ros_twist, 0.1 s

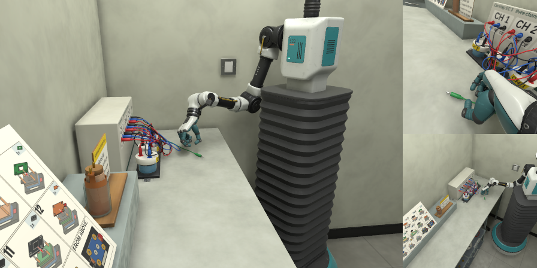R 455 -212 37, -4 39 -92, 100 10 0, 13, tips 17 27 106, 17 67 108, 6 43 74, -10 41 66, -21 39 59. Base. Camera 1144 777 512, -56 -76 -33, -80 60 0

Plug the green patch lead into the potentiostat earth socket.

twist: {linear: {x: -0.008, y: 0.077, z: -0.056}, angular: {x: 0.00, y: 0.00, z: 0.00}}
gripper: {position: 0.013}
thumb: {thumb_x: 0.000, thumb_y: 0.000, thumb_z: 0.000}
index: {index_x: 0.000, index_y: 0.000, index_z: 0.000}
middle: {middle_x: 0.000, middle_y: 0.000, middle_z: 0.000}
ring: {ring_x: 0.000, ring_y: 0.000, ring_z: 0.000}
little: {little_x: 0.000, little_y: 0.000, little_z: 0.000}
cmd_vel: {linear: {x: 0.000, y: 0.000}, angular: {z: 0.00}}
